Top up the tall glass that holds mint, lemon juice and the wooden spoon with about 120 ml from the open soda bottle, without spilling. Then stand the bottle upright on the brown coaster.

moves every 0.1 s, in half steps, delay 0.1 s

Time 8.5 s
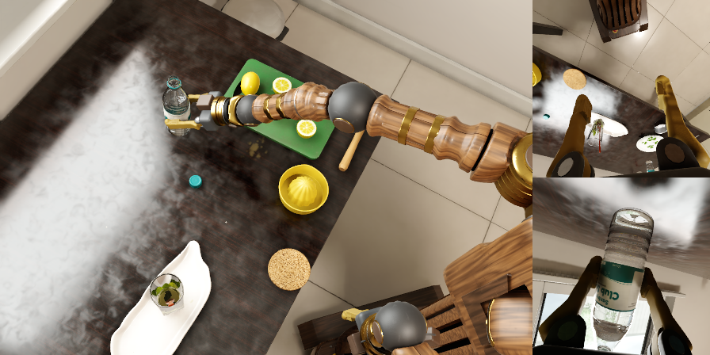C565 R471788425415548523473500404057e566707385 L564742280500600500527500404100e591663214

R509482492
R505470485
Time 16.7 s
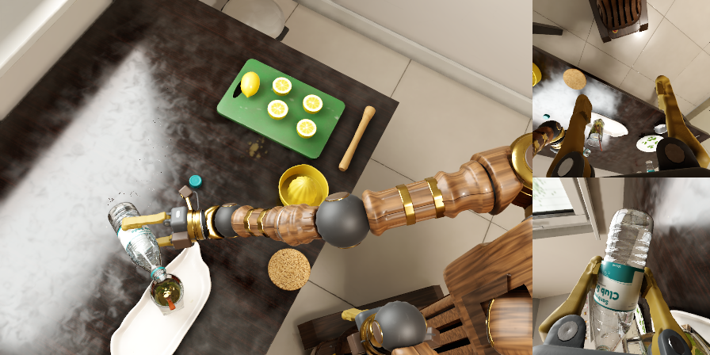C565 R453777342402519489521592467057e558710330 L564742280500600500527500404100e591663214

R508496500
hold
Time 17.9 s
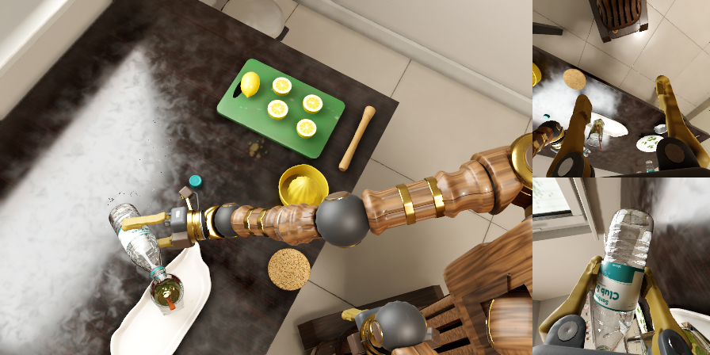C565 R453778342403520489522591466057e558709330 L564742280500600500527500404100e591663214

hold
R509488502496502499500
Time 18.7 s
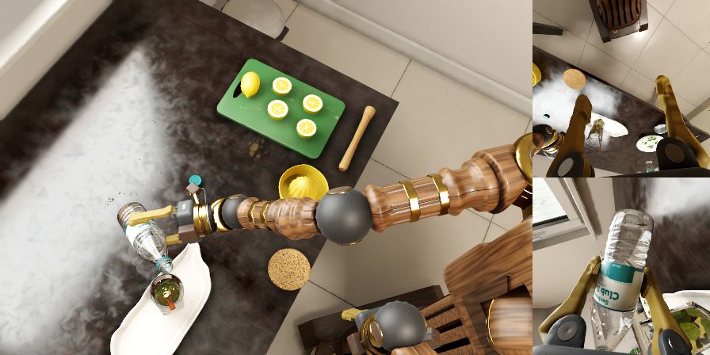C565 R459773342405526485530583454057e556700329 L564743280500600500527500404100e591663214

R635472482464494477500
R643480480467494478500
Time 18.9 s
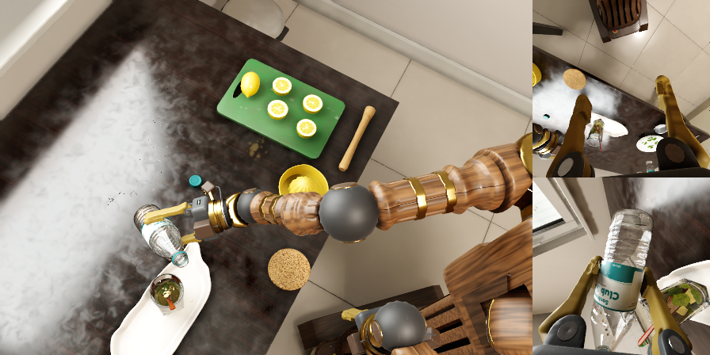C565 R469771341407531481536576446057e556691327 L564742280500600500527500404100e591663214

R645486479469496480500
R647492479469496480500
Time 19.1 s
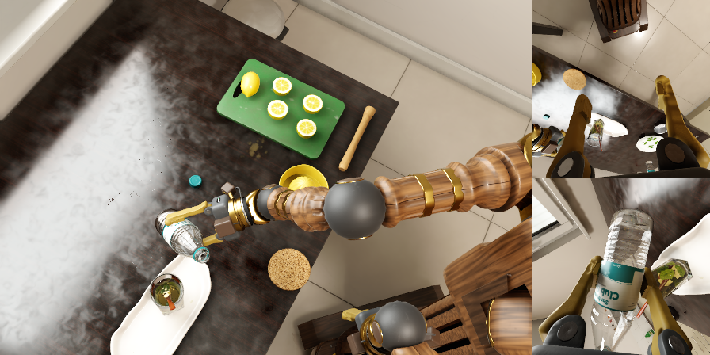C565 R481769340409535477541568440057e556684326 L564742280500600500527500404100e591663214

R646494477469496480500
R648498477469494478500
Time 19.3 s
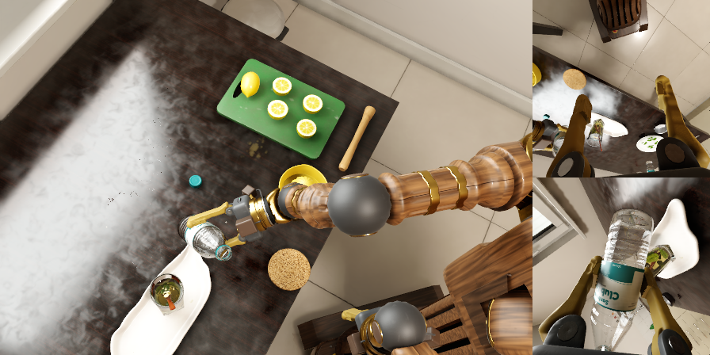C565 R492769338411538473545560435057e557679325 L564742280500600500527500404100e591664214

R648504477468494476500e500494508
R646510477466494475500e497504513
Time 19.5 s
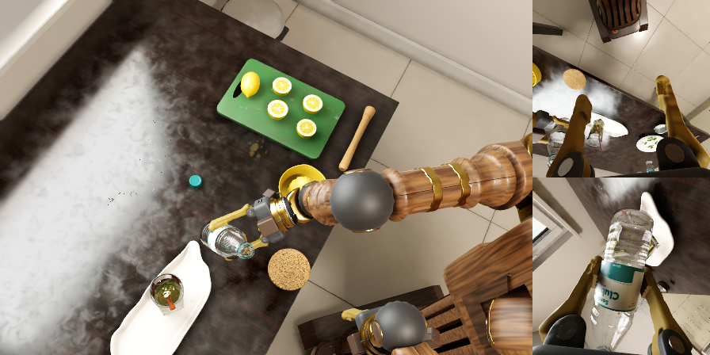C565 R504769336414541469550552430057e557676326 L564742280500600500527500404100e591663214

R644514478464494473500
R634520478461494471500
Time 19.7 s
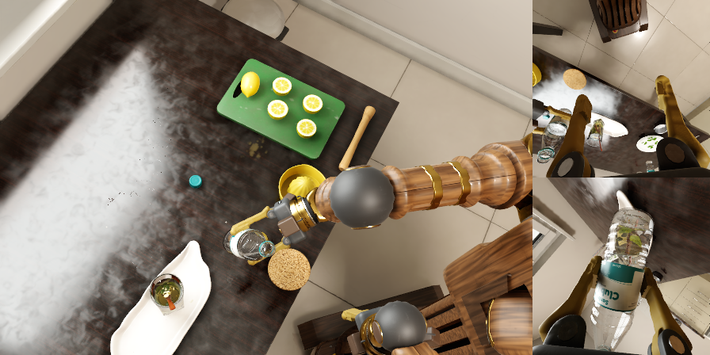C565 R516769334418544464554541427057e557675327 L564743280500600500527500404100e591664214

R621526481461494471500
R599532483461494471500
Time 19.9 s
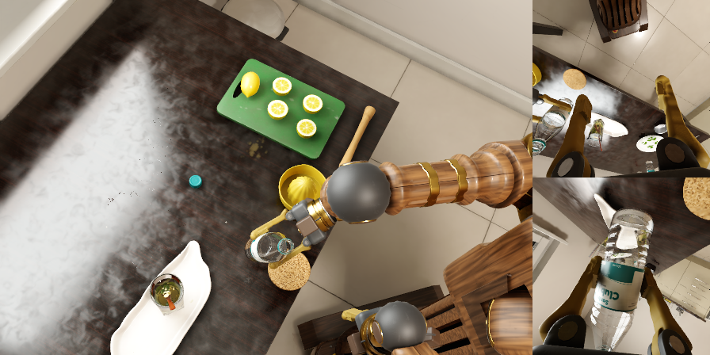C565 R526771332422546458558528424057e556676329 L564742280500600500527500404100e591664214

R581538487463494471500
R561544489470494476500
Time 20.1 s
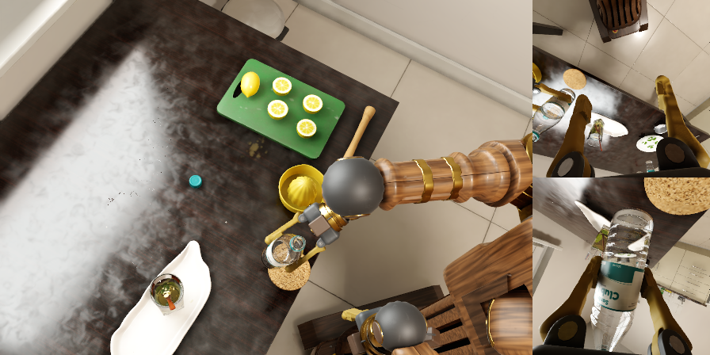C565 R534774331426547451561515422057e555680333 L564742280500600500527500404100e591664214

R546550494480496482500
R528550496488498490500
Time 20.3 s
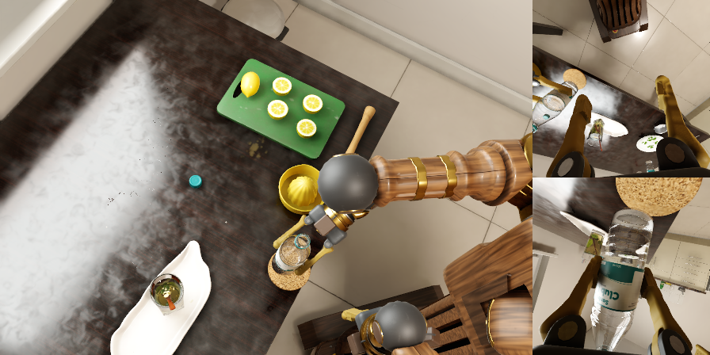C565 R538778330430547446563504422057e554684336 L564742280500600500527500404100e591664214

R516546499
R508534500
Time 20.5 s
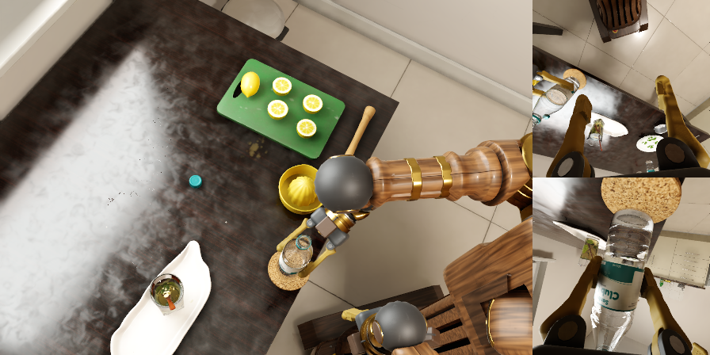C565 R540782329432547444563500422057e554688337 L564742280500600500527500404100e591664214

R506522501
hold
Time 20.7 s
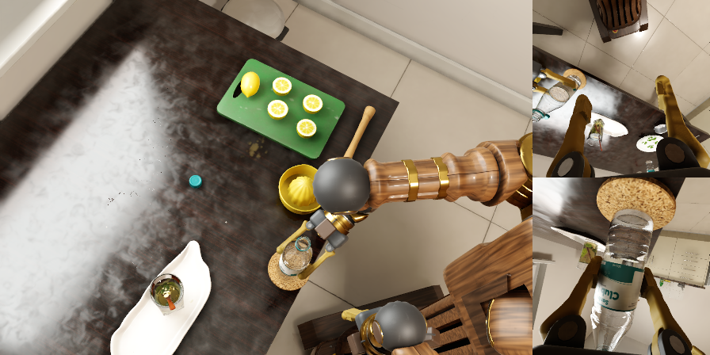C565 R540785329432547444563499422057e554692338 L564742280500600500527500404100e591664214

hold
hold
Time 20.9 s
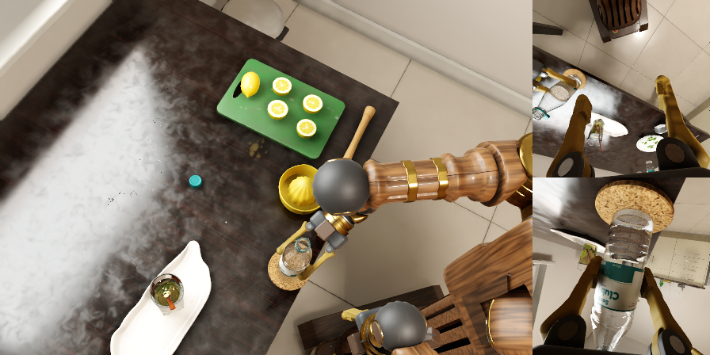C565 R540786329432547444563499422057e554693338 L564742280500600500527500404100e591664214

hold
hold
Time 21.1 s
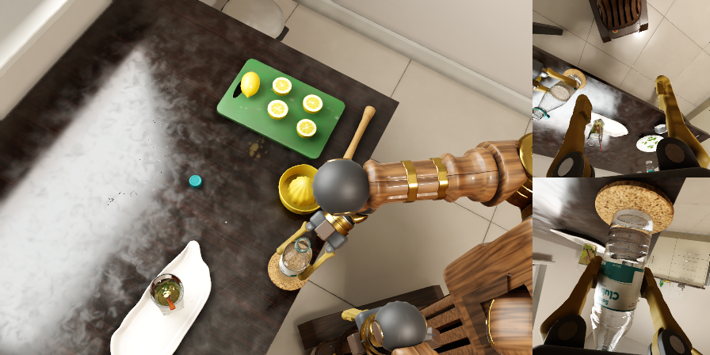C565 R540786329432547444563499422057e554693338 L564742280500600500527500404100e591664214

hold
R504498501
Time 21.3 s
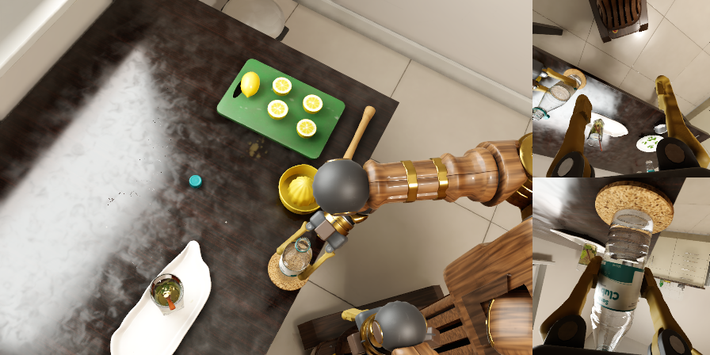C565 R541786329432548444563499422057e554693338 L564742280500600500527500404100e591664214

R504500501
hold
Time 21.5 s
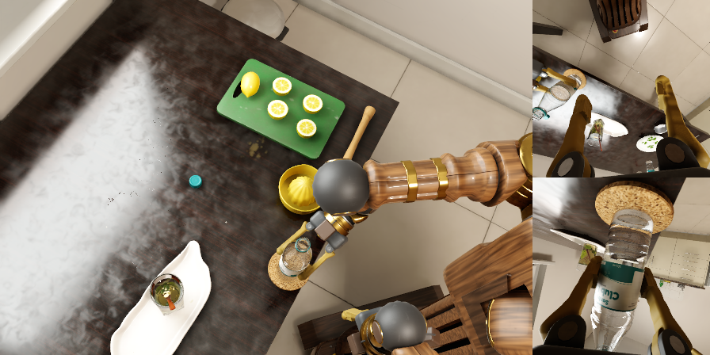C565 R541786329432548444563499422057e554693338 L564742280500600500527500404100e591664214

hold
R504500501500500500540
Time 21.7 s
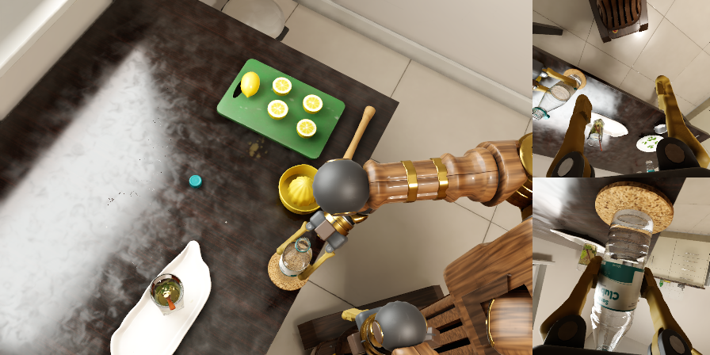C565 R541786329432547444563499422057e554693338 L565742280500600500527500404100e591664214

R504500501500500500540
R504500501500500500540
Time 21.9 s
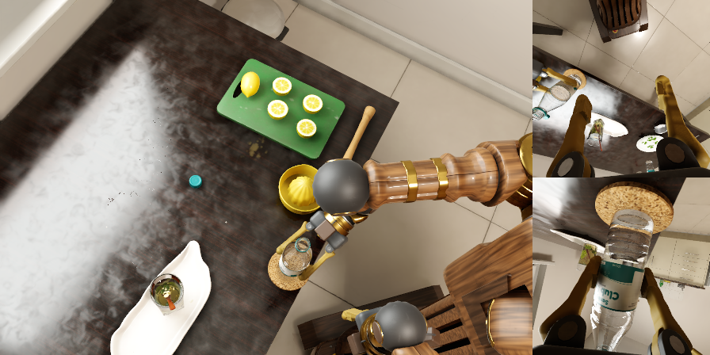C565 R541786329432547444563499422065e554693338 L564742280500600500527500404100e591664214

R504498501500500500527
hold
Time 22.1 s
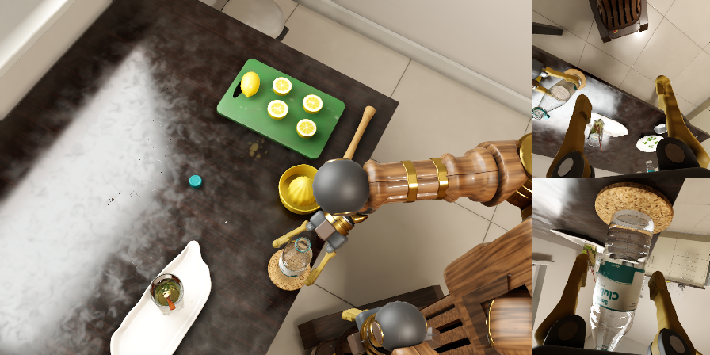C565 R541786329432548444563499422100e554694338 L565742280500600500527500404100e591664214

hold
hold
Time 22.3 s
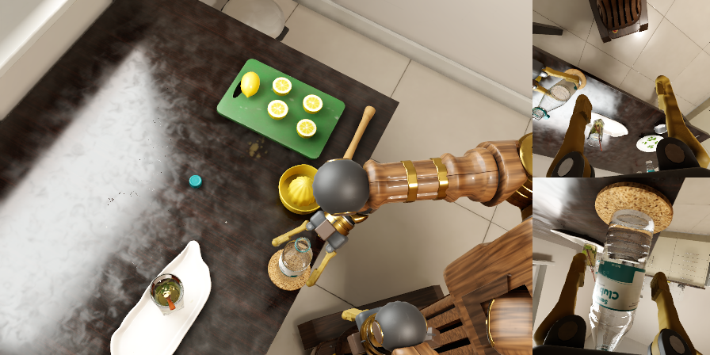C565 R541786329432548444563499422100e554693338 L565742280500600500527500404100e591664214

hold
R507498503
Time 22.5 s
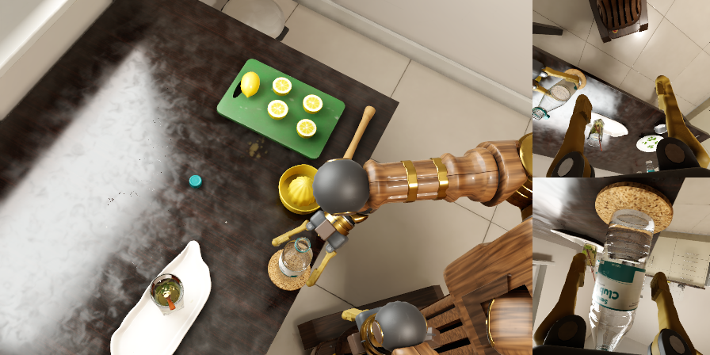C565 R541786329432548444563499422100e554693338 L565742280500600500527500404100e591664214

R512494508
R521488514
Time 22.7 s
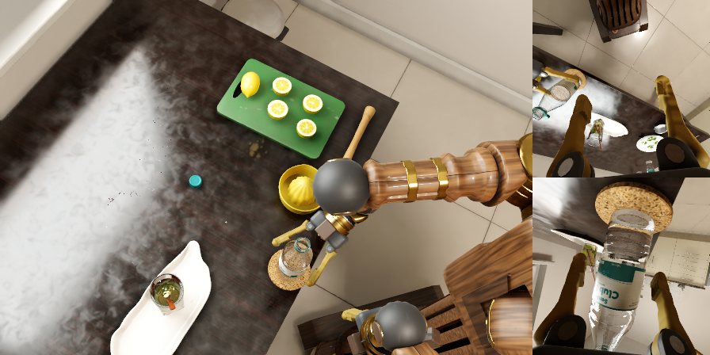C565 R541786329432548444563499422100e554693338 L564742280500600500527500404100e591664214

R532478524
R544468532
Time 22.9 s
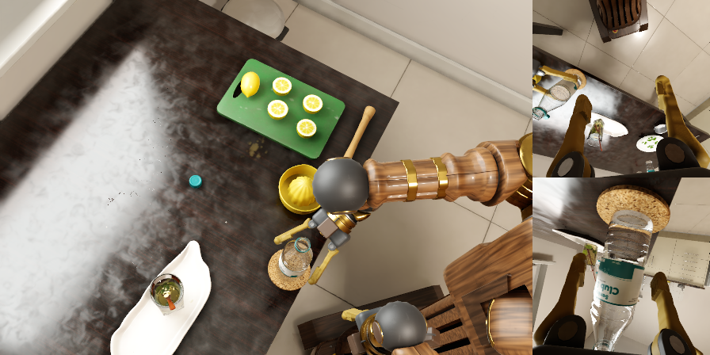C565 R542785331432548444563499422100e554693339 L564742280500600500527500404100e591664214

R554458544
R561452548e498476547
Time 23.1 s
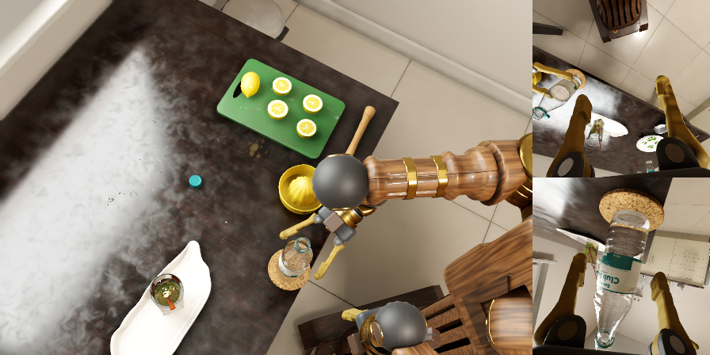C565 R546782333432548444563499422100e554693340 L564742280500600500527500404100e591664214

R559450549e497466564
R554452542e501460571 Le494516501
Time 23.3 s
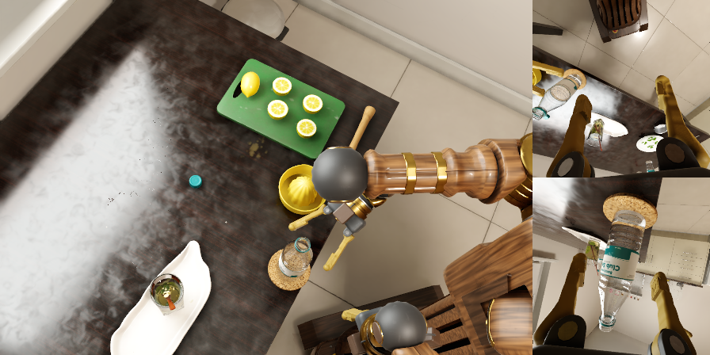C565 R551778337432548445563499422100e554692343 L564742280500600500527500404100e591664214

R544460534e504464558
R534470524e505468544
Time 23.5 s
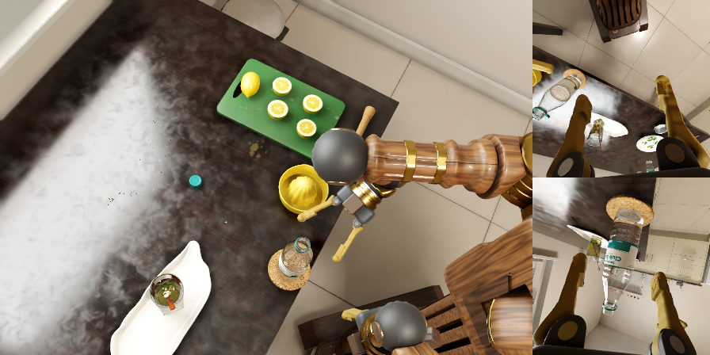C565 R555774341432548445563499422100e554690350 L565742281500600500527500404100e591663214

R521480514
hold
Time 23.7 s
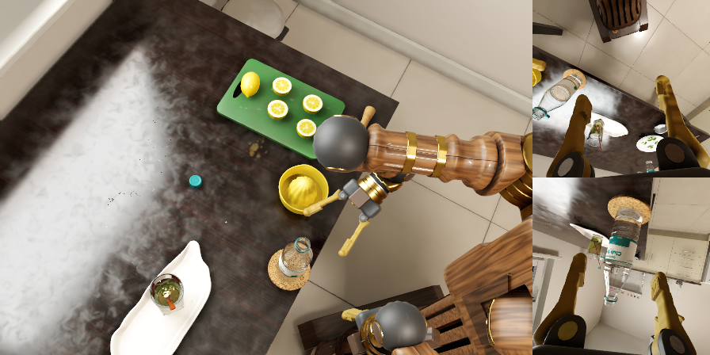C565 R557772343432548445563499422100e554688355 L565742280500600500527500404100e591663214

hold
hold
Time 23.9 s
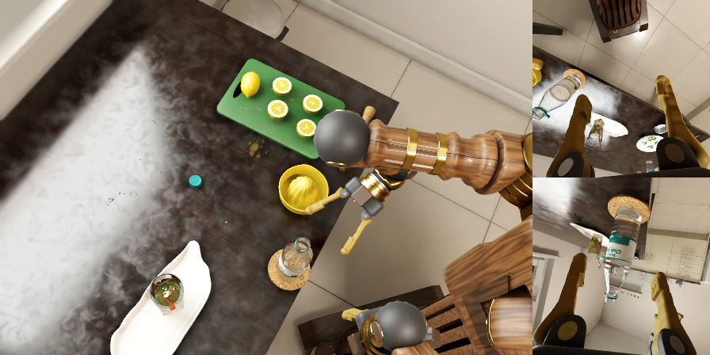C565 R558771343432548444563499422100e554687357 L565742280500600500527500404100e591663214

hold
hold
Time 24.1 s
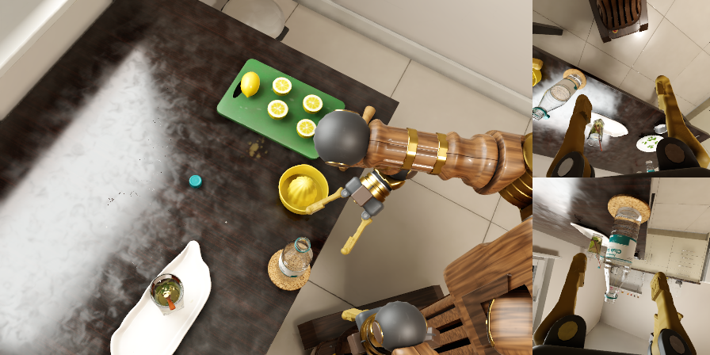C565 R558771343432548444563499422100e554687357 L564742280500600500527500404100e591663214

hold
hold
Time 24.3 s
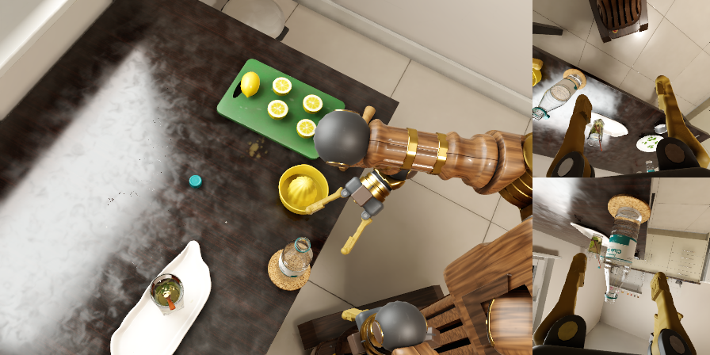C565 R558771343432548444563499422100e554687357 L565742280500600500527500404100e591663214

hold
hold
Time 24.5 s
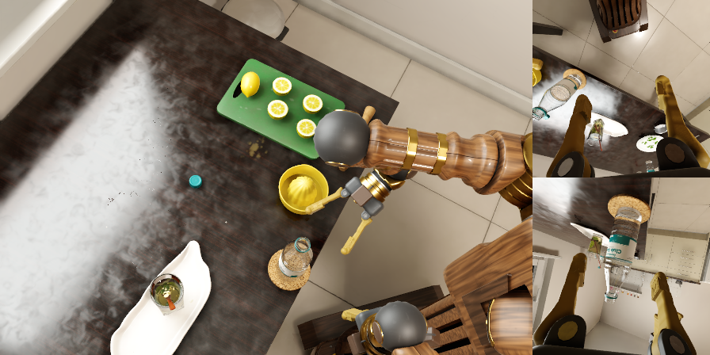C565 R558771343432548444563499422100e554687357 L564742280500600500527500404100e591663214

hold
hold
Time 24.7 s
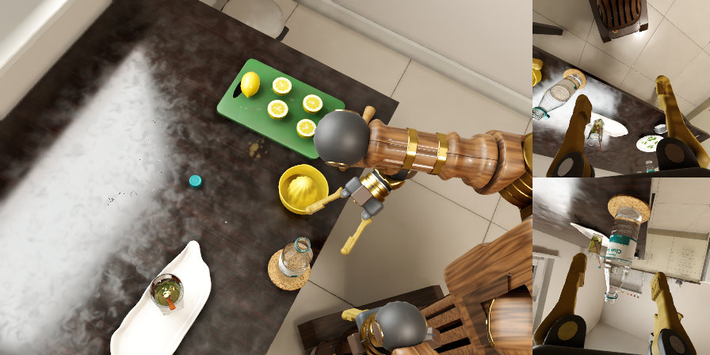C565 R558771343432548444563499422100e554687357 L565742280500600500527500404100e591663214

hold
hold
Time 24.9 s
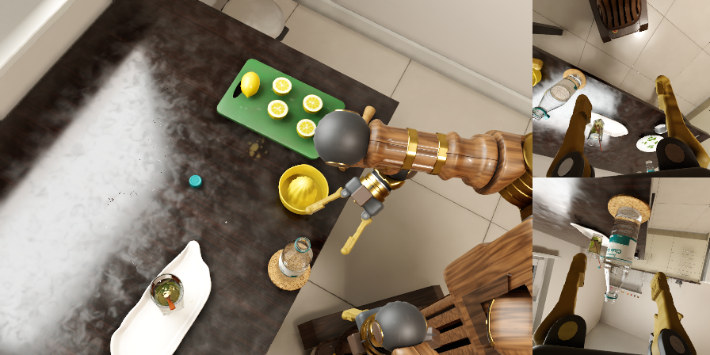C565 R558771343432548444563499422100e554687357 L565742280500600500527500404100e591663214

hold
hold
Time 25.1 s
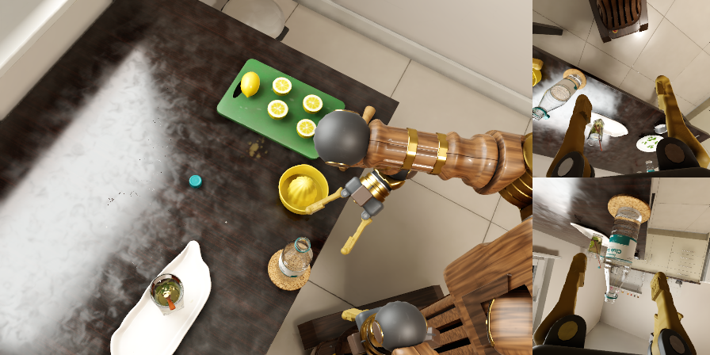C565 R558771343432548444563499422100e554687357 L565742280500600500527500404100e591663214

hold
hold
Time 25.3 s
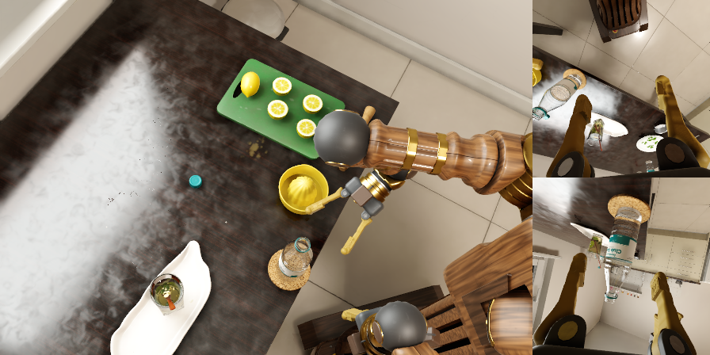C565 R558771343432548444563499422100e554687357 L565742280500600500527500404100e591663214

done
